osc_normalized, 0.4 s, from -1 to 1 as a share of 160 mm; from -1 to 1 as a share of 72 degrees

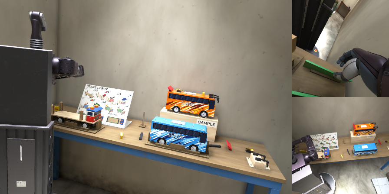R 393 102 927, -1 0 -100, -80 60 0, 25, tips 12 21 105, 20 58 106, 5 58 105, -8 34 56, -18 33 50. Base. Camera -1254 -436 1358, 97 -16 -20, -14 -98 11

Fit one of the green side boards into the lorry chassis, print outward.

[-0.014, 0.117, -0.219, 0.000, 0.006, 0.128, 0.38, 0.000, 0.000, 0.000, 0.000, 0.000, 0.000, 0.000, 0.000, 0.000, 0.000, 0.000, 0.000, 0.000, 0.000, 0.000, 0.000, 0.000, 0.000]
